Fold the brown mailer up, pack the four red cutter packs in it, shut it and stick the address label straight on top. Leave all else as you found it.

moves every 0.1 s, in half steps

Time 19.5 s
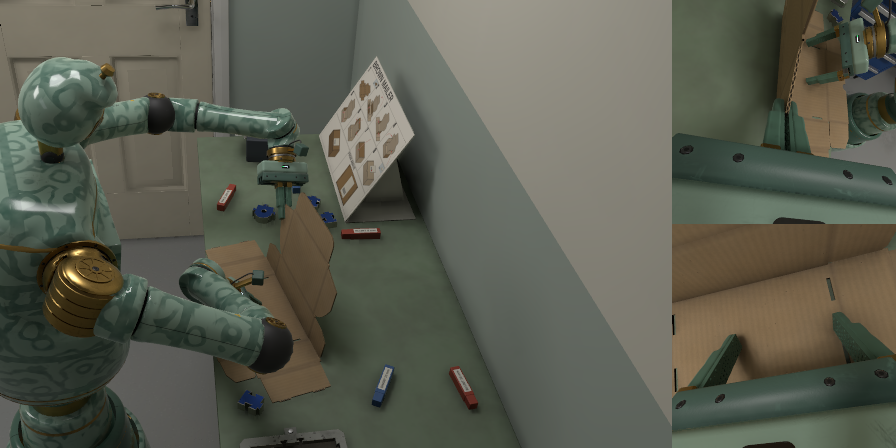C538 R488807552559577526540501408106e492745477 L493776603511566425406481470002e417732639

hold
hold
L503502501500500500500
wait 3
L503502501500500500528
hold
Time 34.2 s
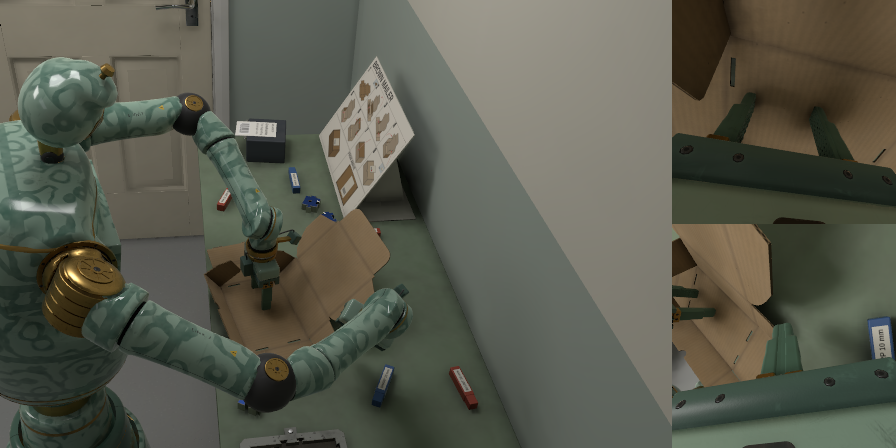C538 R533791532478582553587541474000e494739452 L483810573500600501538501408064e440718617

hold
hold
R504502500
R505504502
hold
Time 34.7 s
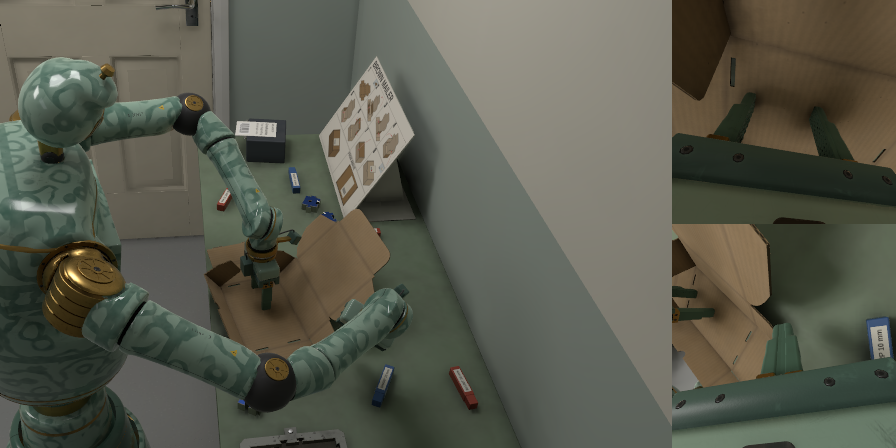C538 R533792532478582553588540473000e495739452 L483810573500600501538501408064e440718617

hold
hold
R498526517
R493552533498498501500
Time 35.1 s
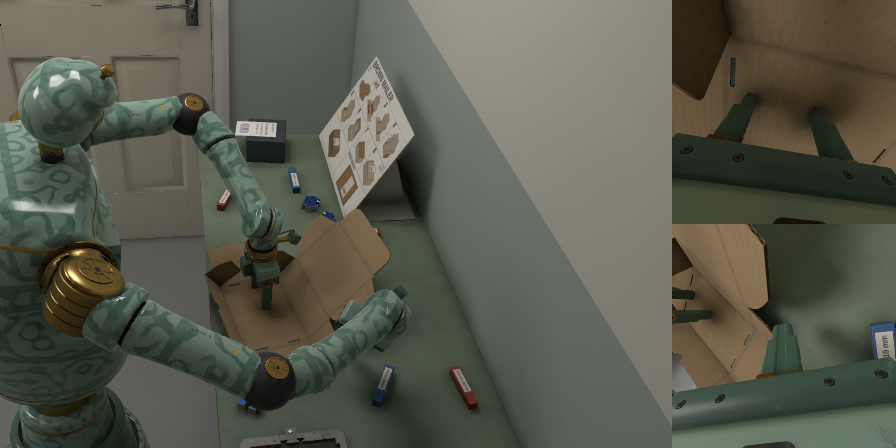C538 R533795535478582553588541474000e494740454 L483810573500600501538501408064e440718617

R488562541
R482556534
R469536510
R457510487
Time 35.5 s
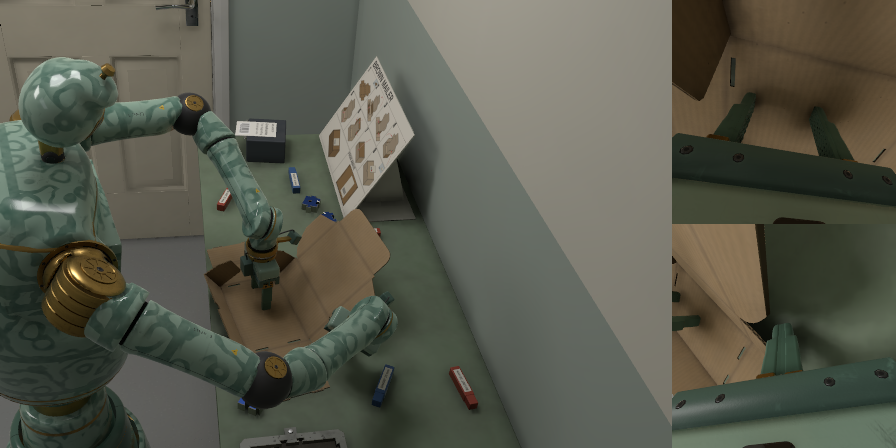C538 R527805539478582552588540474000e493745459 L483810573500600501538501408064e440718617

R453492480502500499500
R452486482500500500500e493490445
R452484487502504499500e492486447 Le503510496
R454478495503510496500
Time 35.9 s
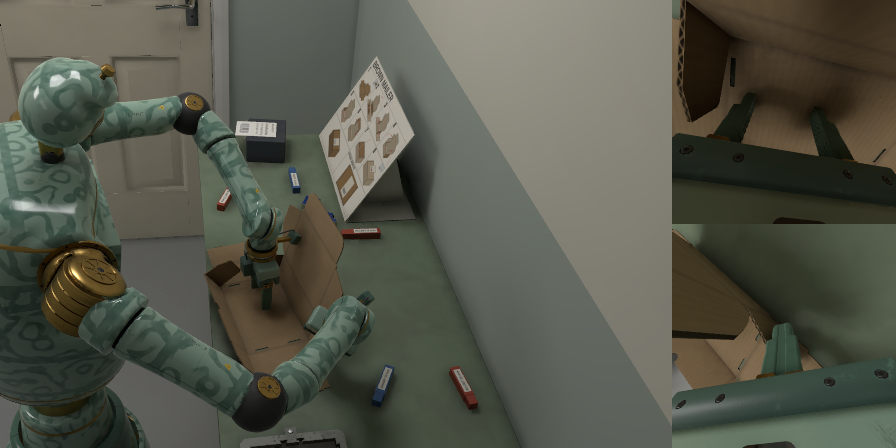C538 R517800536481582554588539472000e491744446 L483810573500600501538501407064e440718617

R456480507506520494500
R456490519510528493500
R460502531511532494500
R466508543510532497500
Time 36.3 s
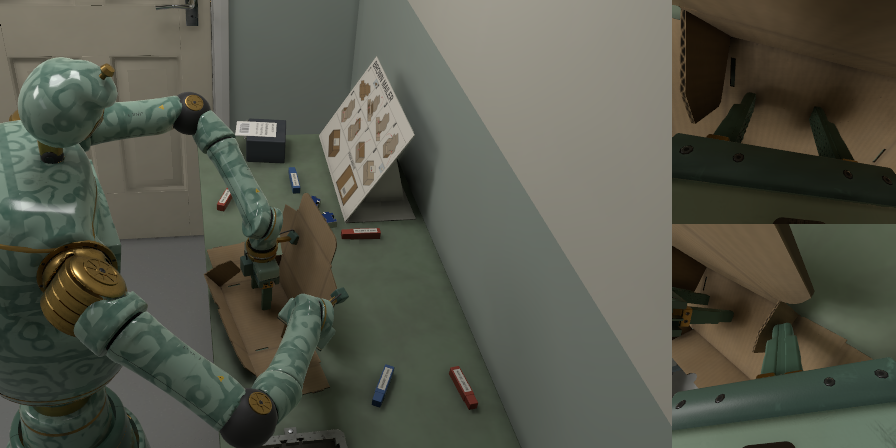C538 R507798541498579562582537456000e488744438 L483810573500600501538501407064e440717617

R479514550503532496500
R491520552495532496500
R508522550487534493500
R517524545484532491500
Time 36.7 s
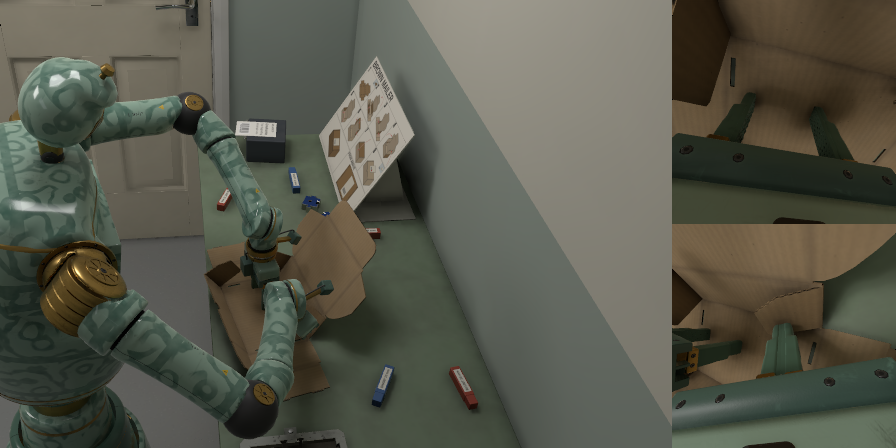C538 R506802552516581556570531435000e488750447 L483810573500600501538501407064e440717617

R515514528489520492500
R506500508496506497500
R498464488506492503500
R491430475513482507500
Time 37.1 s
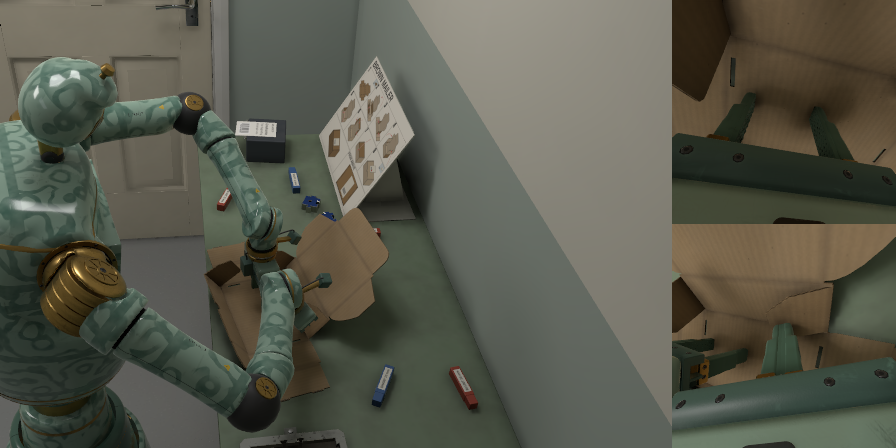C538 R506798552517581556569531434000e489750451 L483810573500600501538501407064e440717617

R490416464514474504500
R494420458512466501500
R491452448507456492500
R487482441502448483500
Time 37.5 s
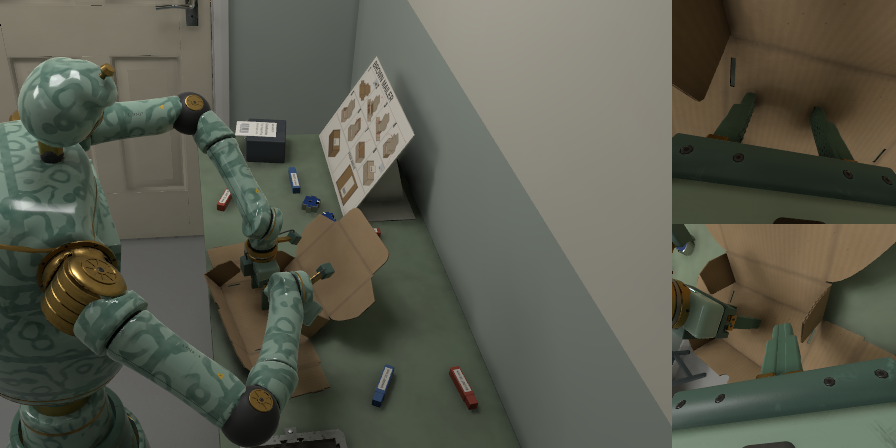C538 R503784542504577564586531458000e489741437 L483810573500600501538501407064e440717617

R483502439498446479500
R482508437497444477500
R482510437498444474500
R482510437498446474500
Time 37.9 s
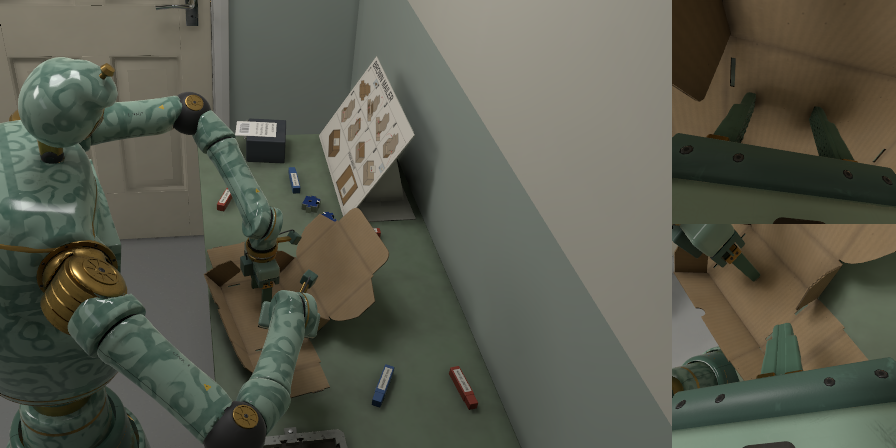C538 R498785528493578562599511497000e484736425 L483810573500600501538501407064e440717617

R474512434497448477500
R464516433496454480500
R445520443498472488500
R428524454500488496500
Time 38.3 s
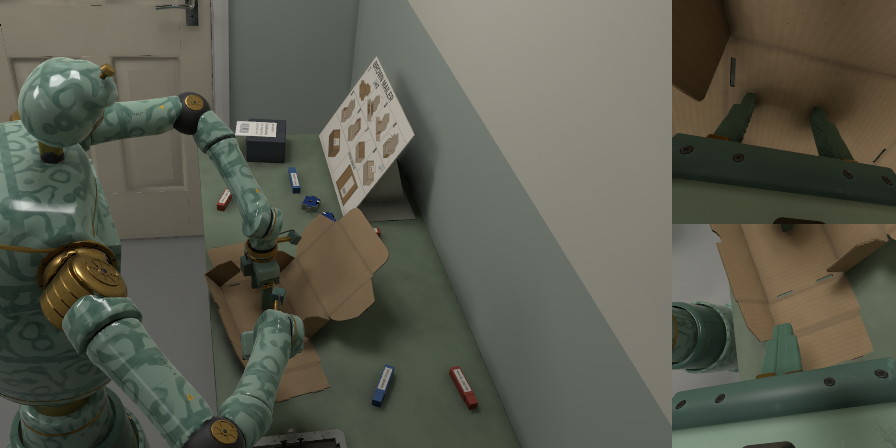C538 R488789514487581558597498524000e478732415 L483810573500600501538501407064e440717617

R420524461
R424522463
R454514477499500503500
hold
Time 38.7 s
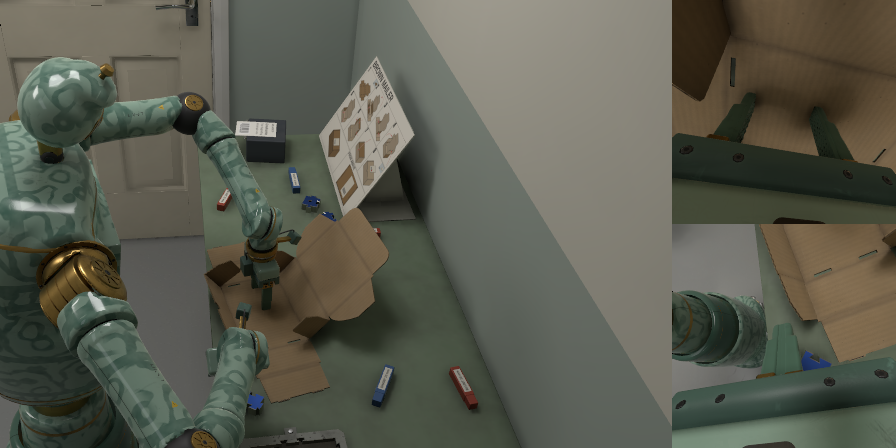C538 R475793508487581557597498524000e470729408 L483810573500600501538501407064e440717617

hold
hold
R493526517
R484550533
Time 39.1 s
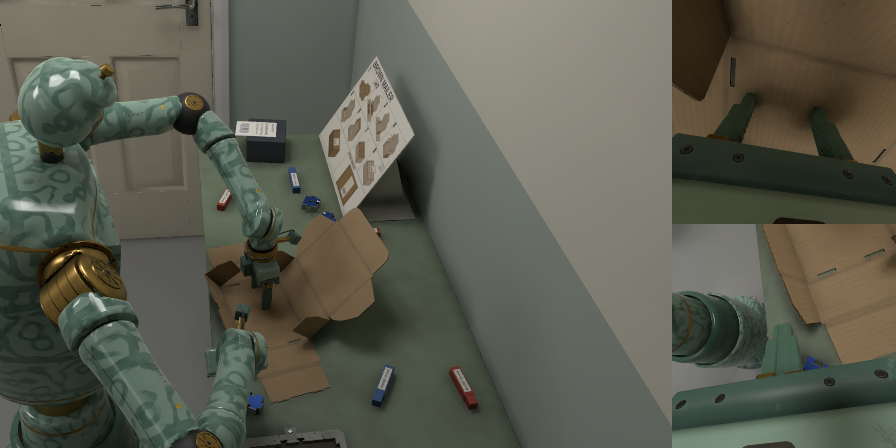C538 R473797511486581557597499525000e471731409 L483810573500600501538501407064e440717617

R482558539
R488552538
R517532532
R545510526501502497500
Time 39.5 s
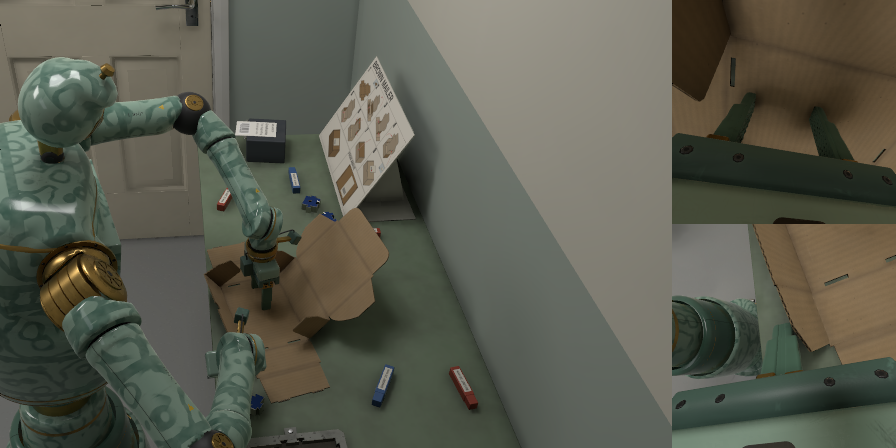C538 R474805518487581558597499524000e474742416 L483810573500600501538501407064e440717617

R552484522503508489500
R549470519506514481500
R543468525505514484500
R536476533503508489500
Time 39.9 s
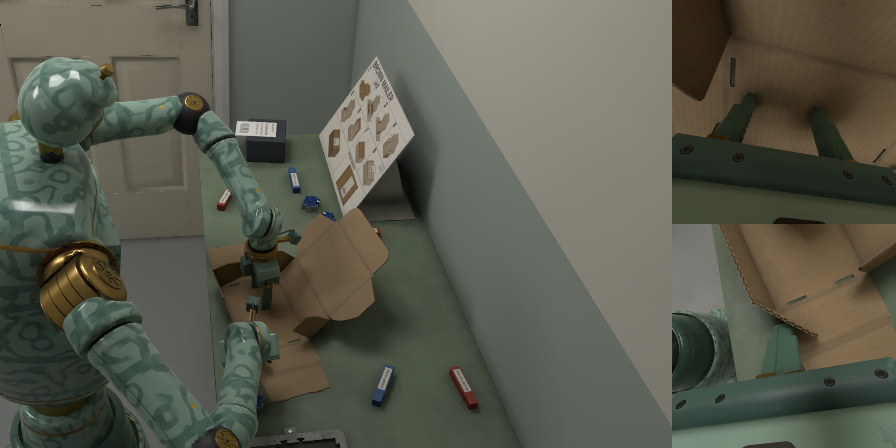C538 R483800523500580561598488516000e476742418 L483810573500600501538501408064e440717617

R528484544501502497500
R519496549499498503500
R508506553496496505500
R493512551490494507500
